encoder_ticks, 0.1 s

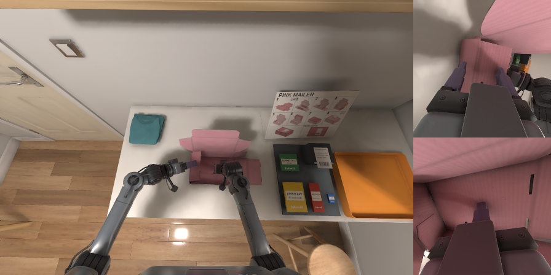R joints -11 -9 -9 84 -6 -63 13, 380 -62 17, 17 25 -95, -1 -97 -26, 0. L joints -10 19 -13 93 -48 -21 72, 392 90 98, 36 -67 -65, -2 -71 71, 70. Torso joints 665. Base. Head 0 69. Camera 216 0 933, 36 0 -93, 0 -100 0
1926,1941,1948,3008,1983,1328,2201,0,1937,2263,1898,3102,1503,1805,2867,70,665,0,0,2048,2048,2830

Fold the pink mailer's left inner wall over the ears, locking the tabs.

1927,1950,1941,2983,1995,1350,2200,0,1934,2254,1890,3113,1510,1791,2869,70,664,0,0,2048,2049,2830
